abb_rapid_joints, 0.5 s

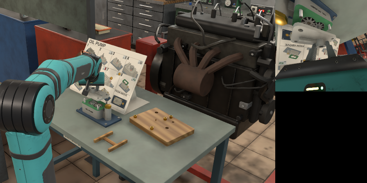R joints -38 -10 114 12 36 -18, 541 409 972, 43 49 -76, -75 66 0, 31. Camera -257 -671 1583, 64 64 -42, 71 -70 4
MoveAbsJ [-37.9,-9.8,114.0,12.4,36.3,-18.5], vmax, fine, tool0;
g_MoveTo 30.7;

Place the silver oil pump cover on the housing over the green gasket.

MoveAbsJ [-37.9,-9.1,117.6,13.5,32.0,-20.1], vmax, fine, tool0;
g_MoveTo 0.0;
